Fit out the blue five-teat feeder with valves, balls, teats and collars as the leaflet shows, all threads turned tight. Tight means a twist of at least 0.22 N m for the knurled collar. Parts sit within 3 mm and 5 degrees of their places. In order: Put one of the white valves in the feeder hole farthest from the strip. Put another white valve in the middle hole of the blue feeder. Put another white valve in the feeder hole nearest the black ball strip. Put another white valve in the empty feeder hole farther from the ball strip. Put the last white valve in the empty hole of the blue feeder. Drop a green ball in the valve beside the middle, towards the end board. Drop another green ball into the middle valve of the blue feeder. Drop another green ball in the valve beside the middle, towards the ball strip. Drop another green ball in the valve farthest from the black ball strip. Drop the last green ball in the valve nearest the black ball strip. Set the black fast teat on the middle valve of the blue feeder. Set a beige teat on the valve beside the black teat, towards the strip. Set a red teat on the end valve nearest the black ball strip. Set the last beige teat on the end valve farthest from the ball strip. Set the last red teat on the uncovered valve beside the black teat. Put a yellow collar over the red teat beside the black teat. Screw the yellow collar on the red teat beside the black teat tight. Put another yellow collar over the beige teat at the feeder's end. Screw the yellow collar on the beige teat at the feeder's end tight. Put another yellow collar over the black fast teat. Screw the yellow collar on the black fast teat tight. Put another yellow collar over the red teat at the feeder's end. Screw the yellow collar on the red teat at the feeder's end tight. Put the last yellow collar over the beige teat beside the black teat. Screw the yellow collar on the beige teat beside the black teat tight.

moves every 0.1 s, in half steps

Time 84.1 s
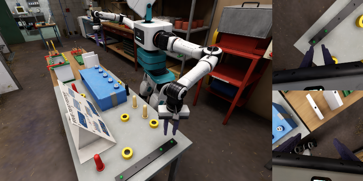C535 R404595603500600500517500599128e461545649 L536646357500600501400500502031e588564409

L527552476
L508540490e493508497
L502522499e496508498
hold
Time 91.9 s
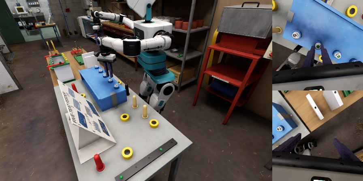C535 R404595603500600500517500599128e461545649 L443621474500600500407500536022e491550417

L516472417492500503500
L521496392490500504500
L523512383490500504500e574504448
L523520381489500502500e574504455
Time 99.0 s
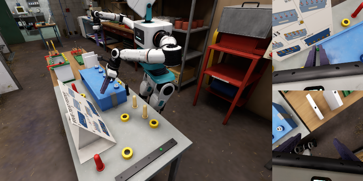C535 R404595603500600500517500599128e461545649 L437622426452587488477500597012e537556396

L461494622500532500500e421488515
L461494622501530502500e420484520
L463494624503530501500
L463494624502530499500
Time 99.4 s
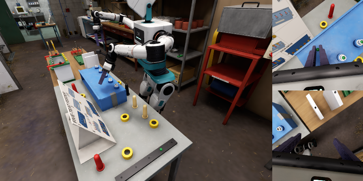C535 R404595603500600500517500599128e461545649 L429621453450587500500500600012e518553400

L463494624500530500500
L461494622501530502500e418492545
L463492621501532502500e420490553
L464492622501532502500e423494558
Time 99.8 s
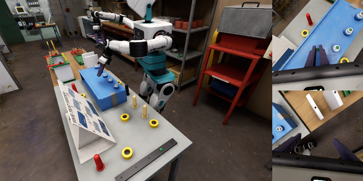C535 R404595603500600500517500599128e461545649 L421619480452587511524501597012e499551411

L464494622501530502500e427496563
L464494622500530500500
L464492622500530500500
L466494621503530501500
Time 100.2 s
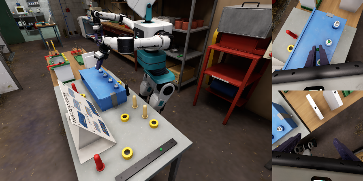C535 R404595603500600500517500599128e461545649 L413618507456587522545500589012e483551427

L465494620503530501500
L465494617501530502500
L470498605501526502500
L476504584501522502500
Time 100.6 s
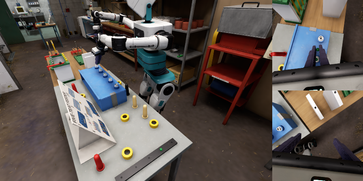C535 R404595603500600500517500599128e461545649 L406618532462587531563500578012e472554445

L485516550501514502500
L492526521
L498520504
L500508500
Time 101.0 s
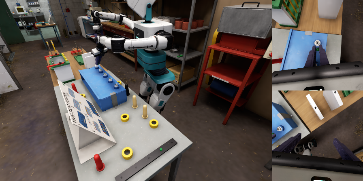C535 R404595603500600500517500599128e461545649 L405622536462587533566500575012e470557451

hold
hold
L486500511
L471502525
L468506528
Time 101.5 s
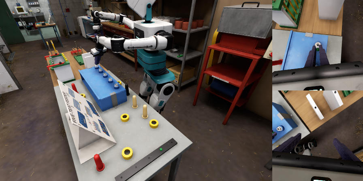C535 R404595603500600500517500599128e461545649 L402622539463587533566500575012e469558455

L473510522
L486514511
L496516505
hold
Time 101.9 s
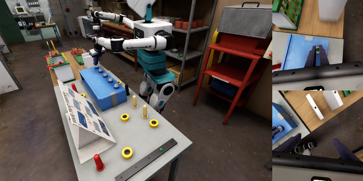C535 R404595603500600500517500599128e461545649 L398625542462587533566500575012e468560460

hold
L500500500
hold
L500500500500500500510
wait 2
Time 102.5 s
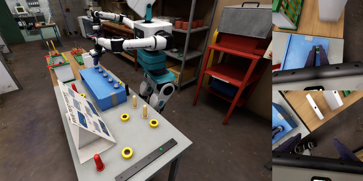C535 R404595603500600500517500599128e461545649 L398625542462587533566500575012e468560460

hold
hold
hold
hold
hold
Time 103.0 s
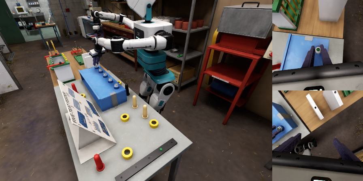C535 R404595603500600500517500599128e461545649 L398625542462587533566500575022e468560460

L501476497
L504452491500498500509
L517452456499486498500e510456463
L533468417497474495500
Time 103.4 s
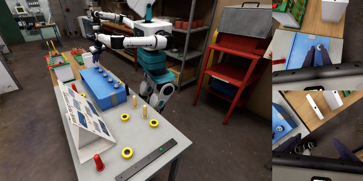C535 R404595603500600500517500599128e461545649 L401617536461587529560500580022e469555456

L543490392496466493500
L548508382495464492500
L548514379496462490500
L548514379496462490500
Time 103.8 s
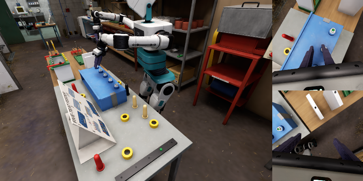C535 R404595603500600500517500599128e461545649 L411617510459590516536500593031e476549438

L550516378496462490500
L551514380496462490500
L551514380498462489500e555490434
L551514380498462489500
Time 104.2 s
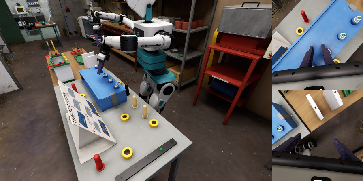C535 R404595603500600500517500599128e461545649 L422620484462592504509499600031e488547422

L554514380498462489500
L558514382498460489500
L560514386501460490500
L561512387501462490500e576500452
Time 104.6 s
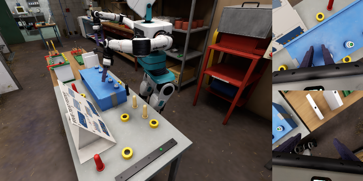C535 R404595603500600500517500599128e461545649 L435623459469595494479499598031e503549409

L564514388501462490500
L565512390501462490500
L568512390504462491500
L569512392504464491500
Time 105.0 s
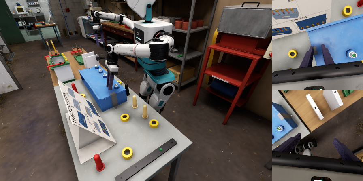C535 R404595603500600500517500599128e461545649 L449625435478597489452499588031e522551399

L571514395502464492500e592512477
L572512397503464493500
L572510397503464493500
L576512397505466492500
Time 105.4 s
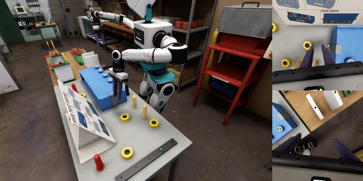C535 R404595603500600500517500599128e461545649 L465628412486598487430500572031e543555395

L579512400506466494500
L578510403506464494500
L579510405504464495500
L580512406504466495500
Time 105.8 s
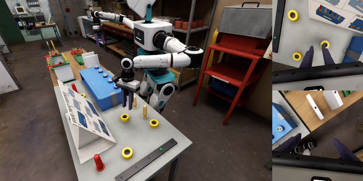C535 R404595603500600500517500599128e461545649 L483631391493599489414499551031e561560397

L580512406506466494500
L582512405507466496500
L582510405505464497500
L581510408505464497500
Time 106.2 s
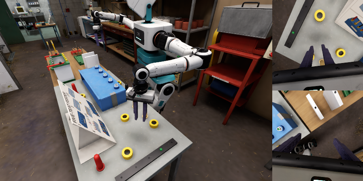C535 R404595603500600500517500599128e461545649 L501633370498600493404499526031e572563400

L581512408507466496500
L581514408506466498500
L574526412506464498500
L566544422506464498500
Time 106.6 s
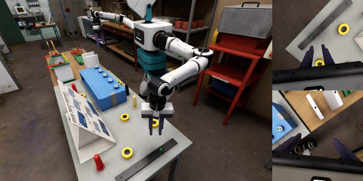C535 R404595603500600500517500599128e460545649 L518638351500600500400500499031e574563401

L545564445503478501500
L525576468
L510564486497500499500
L501542497
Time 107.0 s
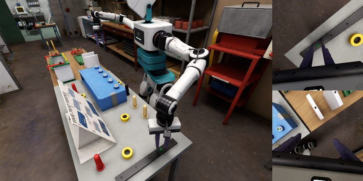C535 R404595603500600500517500599128e461545649 L523652344500600500400500493031e570563399

L500520500
L498506501
L498500501500500500500
hold
L500502500
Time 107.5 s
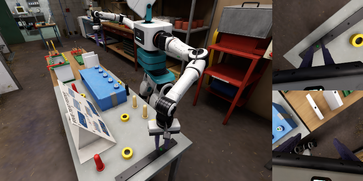C535 R404595603500600500517500599128e460545649 L523653345500600500400500493031e569563399

L500514500
L500524500
L500526500
L500520500
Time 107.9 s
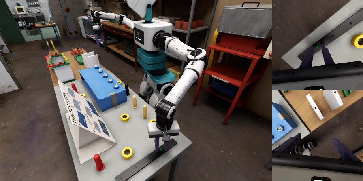C535 R404595603500600500517500599128e460545649 L523658345500600500400500493031e568564399

L500510500
hold
hold
L500500500500500500478
hold
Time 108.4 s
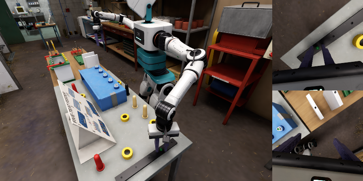C535 R404595603500600500517500599128e460545649 L523659345500600500400500493031e567564399

hold
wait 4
L500500500500500500496
hold
hold
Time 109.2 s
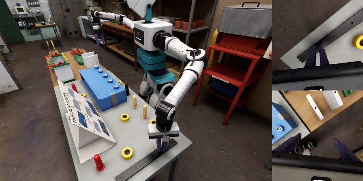C535 R404595603500600500517500599128e460545649 L523659345500600500400500493012e567564399

L496476505
L491454515
L474452548500502500500
L453462582500506500500
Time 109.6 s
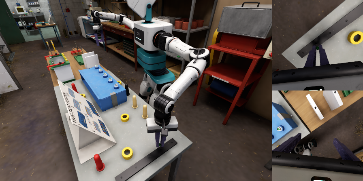C535 R404595603500600500517500599128e460545649 L520652350500600500400500494012e572563400

L443466600502508499500
L439466605502508499500
L438468608503506501500
L440470607503506501500
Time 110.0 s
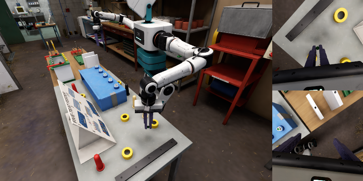C535 R404595603500600500517500599128e460545649 L507644372500600499400500499012e575563401

L440470607503508501500
L440468607502508499500
L440468607502506499500
L439468605503506501500
